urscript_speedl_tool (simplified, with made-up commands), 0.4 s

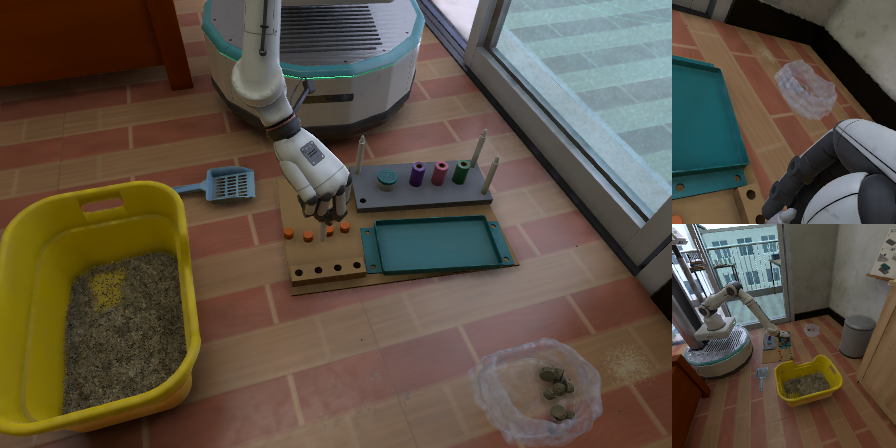R 2 731 620, 0 100 0, 77 0 -64, 3, tips 20 53 176, 35 80 179, 8 74 176, -14 61 79, -31 59 72. Base. Camera 895, 3 78 62, 100 -4 0

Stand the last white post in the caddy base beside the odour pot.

speedl(in_tool([0.234, -0.019, 0.028, 0.01, -0.01, 0.30]), a=5)
rq_move(255)
set_thumb([0.000, 0.000, 0.000])
set_index([0.000, 0.000, 0.000])
set_middle([0.000, 0.000, 0.000])
set_ring([0.000, 0.000, 0.000])
set_little([0.000, 0.000, 0.000])
set_base([0.000, 0.000, 0.000])
